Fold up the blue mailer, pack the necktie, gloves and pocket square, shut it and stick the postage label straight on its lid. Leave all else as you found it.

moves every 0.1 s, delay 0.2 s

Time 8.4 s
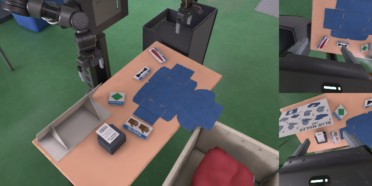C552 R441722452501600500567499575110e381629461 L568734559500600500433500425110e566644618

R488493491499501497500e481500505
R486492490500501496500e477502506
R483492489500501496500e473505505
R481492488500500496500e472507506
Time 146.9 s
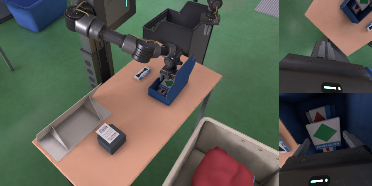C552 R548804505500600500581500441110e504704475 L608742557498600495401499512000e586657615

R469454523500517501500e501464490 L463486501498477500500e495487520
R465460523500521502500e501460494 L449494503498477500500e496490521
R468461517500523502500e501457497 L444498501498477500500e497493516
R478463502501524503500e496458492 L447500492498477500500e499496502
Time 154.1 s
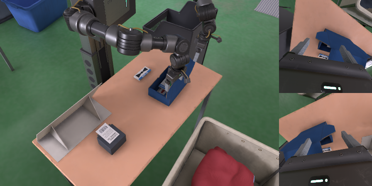C552 R547756462498599511427507432101e489667447 L588756519489599497458493410101e578663576

R499506501499500499500 L498506499501500498500
R498513503497500499500 L496513499501500497500
R497521504496500501500 L495522500502500497500
R498527504496500502500 L496527500503500497500
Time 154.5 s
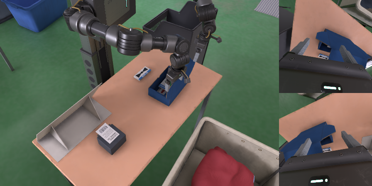C552 R547757462499599511427507432101e489668447 L588756519489599498458494410101e578664576

R499529503496500502500 L498528500503500497500
R500525502496500502500 L498526499503500497500
R502517504 L497517497502500498500
R504508505 L496508494
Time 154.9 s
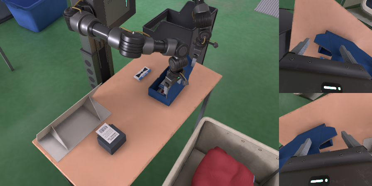C552 R546768463497600505427501432101e493675450 L586768519494600502458499409101e577671571

R504503506 L496502494
R503501505 L495501496
R501500505500501500500 L495500498
R499500506 L494500499500499499500
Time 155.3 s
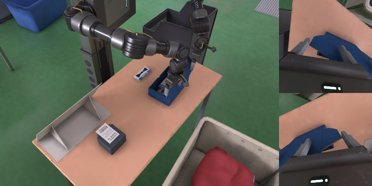C552 R547771465496600503427499432101e495677453 L585771517495600503457501409101e575673568

R498500509500503499500 L491500499499497499500
R498500511500505499495 L489500499499495500496
R498500512500508499500 L488500498499492501500
R498500513501511500493 L488500497500489501491
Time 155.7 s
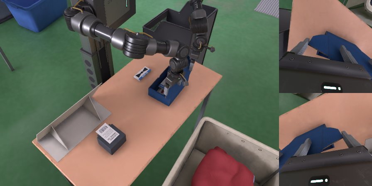C552 R546772467496600502425498434102e495677452 L583772518497600504460502408102e576673569

R499500514501514500500 L487501496500486501500
R502500515502516500492 L486500493499484502492
R504500515504517500500 L487500492499483503500
R506499516505517500489 L487500490498483505489e501504501
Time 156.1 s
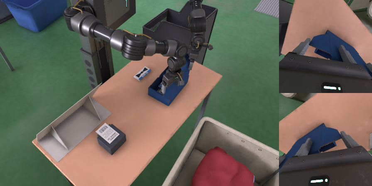C552 R544772468495600501414496449094e494679451 L581772520497600505477504403094e577674571

R507499517506517498500e497505498 L487499489496483505500e502502504
R507499518506517497485e496502495 L485500488495484505485e505505507
R507499519506516496500 L485499487494484505500
R507499520507515496490 L484499488494485506490
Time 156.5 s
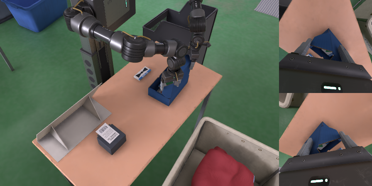C552 R543772470494600504404495471088e493680450 L579771520494600505502505400088e577675571

R508498520508513496490 L484499487493487506490
R508498520509512495490e493505491 L484499485493488506490
R509498519508512495490 L485499485493488506490
R508499518508512496490 L485500487494488506490
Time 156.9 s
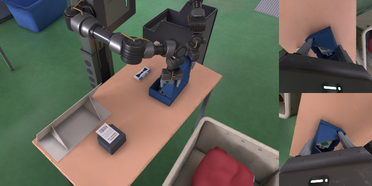C552 R544772474497600508400497503081e492682448 L576771518491600500534503406081e579678575

R507499517507511497490 L487500488495489505490
R505500515505511498490 L488500490497489505490
R503500512504512499490e498501498 L490501494498488504490
R500501509503511498490e495497495 L492502499498489503500
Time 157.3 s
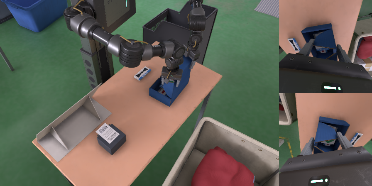C552 R544772476501599511403498526073e490684447 L574772516490599496554502416073e580681576

R495503509500505494500e490500489 L490504503495495498500
R490505510496499489500e487503485 L488506507492500492500
R487507511493497487500 L486508509490503489500
R488508511492496487500 L487509509490503488496
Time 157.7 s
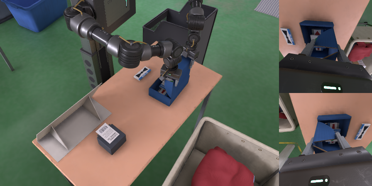C552 R544772479506599510410501544066e489684445 L571772516492599491569499428066e581683579

R488509510492496488500 L488510508491503488500
R489510510492497488500 L488510508492503488500
R489510509491497489500 L488511507492503488500
R489511509491497489500 L488511507492502489500e499510500
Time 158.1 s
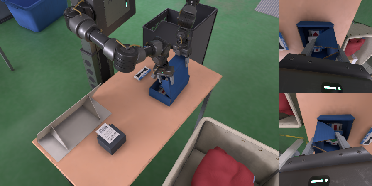C552 R539775482526597498413524542066e485686441 L566774519510597477567476430066e584686587

R489512509491497489500 L489512507492502488500
R490513509491497489500 L489513507492503488500
R491513508490497489500 L490514507492503488500
R491513507490497490500e515517521 L491514506493502488500
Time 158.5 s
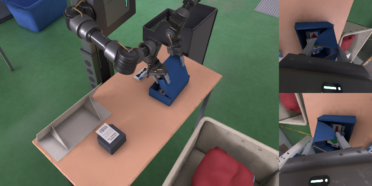C552 R535779485545588484420548537066e487693444 L562779522529588462560453435065e583693587

R492514507490497490500e521513529 L492514506493502487500
R493514506490497490500e526512536 L492514505494502488500
R495509505e517507527 L495509503497502493500
R497504503497497500500e506501510 L497504502500502498500
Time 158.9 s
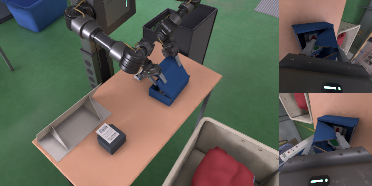C552 R532783487558577474429564531066e492698451 L559783524542577452550436442066e581701584

hold
hold
hold
R499501502 L501499497502502500524
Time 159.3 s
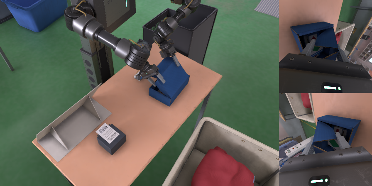C552 R531785488564571471434570527066e497700459 L558785525547571449546430445065e579705583

L502498495
L503497496503502501500
L504497501503501502500
R498501501499498502500 L509497510504500504500
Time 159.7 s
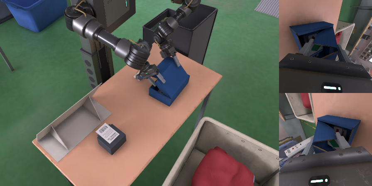C552 R531785488564571471434570527066e497700459 L558785524546572449545431443089e580704583

L514496518505500507500
L520493526508501509500
R497502496 L523490534510501511500
L523481533512502511500e514461540
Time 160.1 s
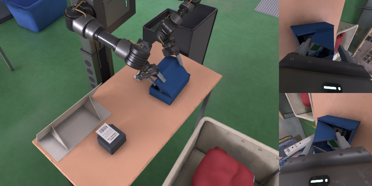C552 R532785490565571473433570526069e497700459 L562783529539579453552439440089e584698594

L517470525511501512490e509454528
L504461516510499512500e504450510
L492456511509496510500
L485460503509495509500
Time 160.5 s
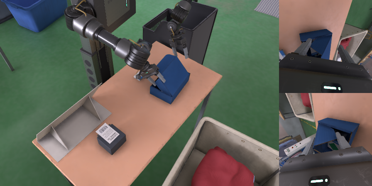C552 R531785489564571472433570526067e497700458 L569772540525590465561457433080e588682606

L481468495509494508500
L476483482508494508500
L471494472508495508500
L468502464508495509500
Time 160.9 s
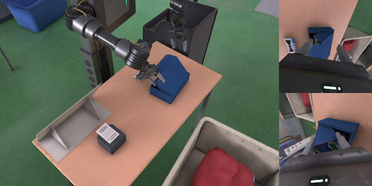C552 R531785489564571472433570526067e497700458 L562760539517595475569470434080e587670600

L467504462508495509500e482500449
L467507462507495509500e479502451
L471509465507495508500e480507457
L482518474506495507500
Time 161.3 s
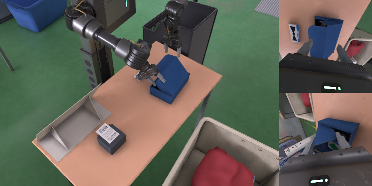C552 R531785489564571472434570526067e497700459 L548761523505599488577489437080e578668575

L494526485505496506500
L501528494503498504500
L503524499
L503520500
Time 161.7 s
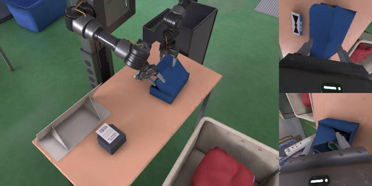C552 R531785489564571472434570526067e497700459 L543768516497600496581499441080e574673566

L503515498
L503513497
R499502500499500503518 L505513496
L506512496
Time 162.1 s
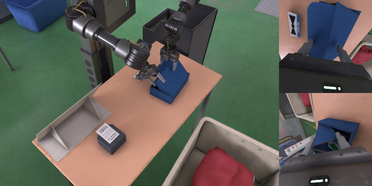C552 R531785489564571472434570526066e497701459 L544776515497600496581500441080e574681565

R498501497500499503521 L506511496
R492496483503500505500
R486493470506501508480 L502503499
R490497471510504505500
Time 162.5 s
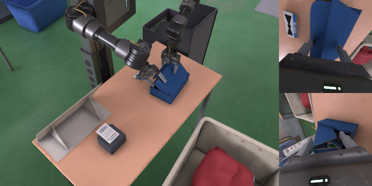C552 R530785487562574472431568526090e494699454 L546780514496600496581501441080e574684564

R499503480514507499500e452499454
R506507486515509495500e456507465
R509506489515510495500e461510472
R508507490514510495500e466512478
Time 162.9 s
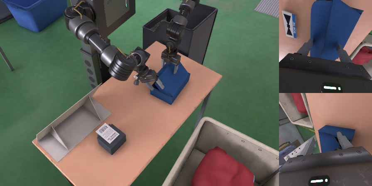C552 R528786477558579480433561543070e477697435 L546780513497600496581500441080e574684565

R507508490513509495500
R505513493509506496500
R504516497506504498500
R503518501
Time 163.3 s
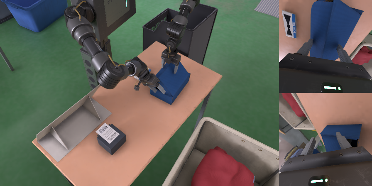C552 R531789473561578486443556560070e465702429 L546780514497600496581500441080e574684565

R503516503
R502511502
R500504501
hold
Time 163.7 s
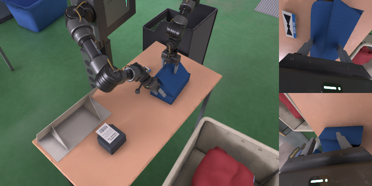C552 R532796474561578487444554563070e464707430 L546780514497600496581500441080e574684565

hold
hold
R500494500
R501488500
R503484501500498500500e503486497
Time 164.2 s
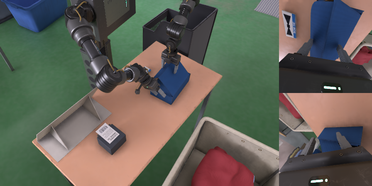C552 R532795474561578487444554563070e464707430 L546780514497600496581500441080e574684565

R506484503500497500500e506485499
R507488506
R507496508
R505504506
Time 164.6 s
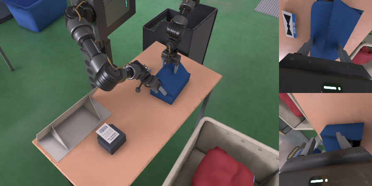C552 R534789475562578488443555561070e466702430 L546780514497600496581500441080e574683565

R503510504
R501513502
R500513500
R500511500
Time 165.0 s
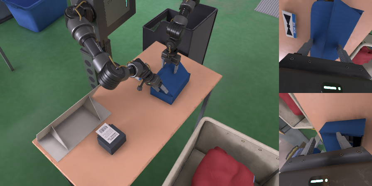C552 R535790477562578488443554561070e468704431 L546780514497600496581500441080e574684565

R499513499
R500513499
hold
hold
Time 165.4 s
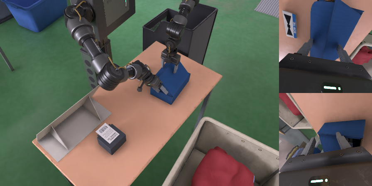C552 R535793477562577489443554562068e467706431 L546780514497600496581500441080e574683565

L506509505500498499503
L510515510499497498497
L510518509497497495500
L507516503495498493493
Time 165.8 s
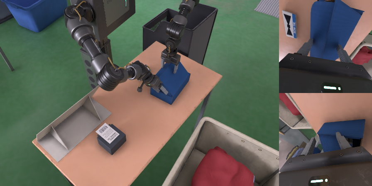C552 R535793477562577490443554562068e467706431 L547782515498600496582500442083e575685566

L505515501495499493500
R499512498 L504513499496500494497e498506498
L504512499498500496500e498504497
L503511499
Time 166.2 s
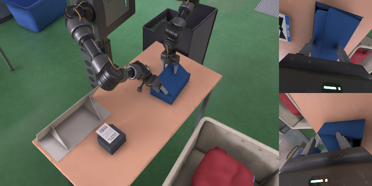C552 R535793477562577490443554562068e467706431 L548787517506599489582489445071e575689567

L502510500501500501500
L501510500502500503508
L500511501503500504500
L498511502503500504521
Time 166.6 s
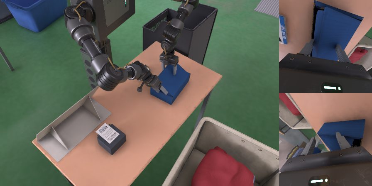C552 R535793477563577490444554562068e467706431 L548789517509599488582486445071e574690567

L496511503504500505500
R500510498 L493511505504501506508
R500502498e505497502 L493512505504501507500
R500489498e506488500 L494512504504500506500
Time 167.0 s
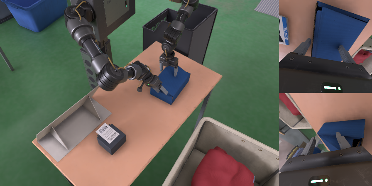C552 R535793477562577490443554562068e467706431 L547793518504600491583491444092e574692567

R500467499e508474498 L495511503
R500445500e511458498 L497510503
R499436501e514447500 L497509502
R500434501e514441504 L498508502
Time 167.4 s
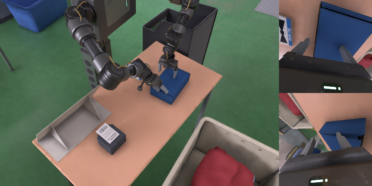C552 R536784477562578489443554562070e469696430 L545797519498600496583499444101e574696567

R501435500e511438506 L499498501
R501436498e505436507 L499485501
R500435498e499437508 L499465500
R499437500e493440508 L499449500
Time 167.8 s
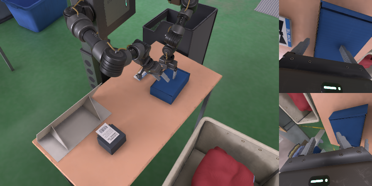C552 R535761477562578489443555561070e473679431 L544798520498600495583499444100e573697567

R498450501 L499441500
R499465500 L499440500
R500484499 L500442500e501455505
R501495499 L501445499e500455507
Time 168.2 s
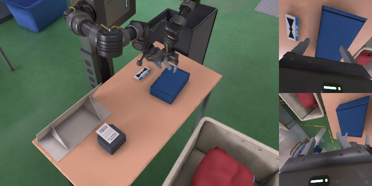C552 R535735477562578489443555561070e470653434 L544777520497600495583500444100e576679569

L501456499
R500500500 L499470500
L499485501
hold
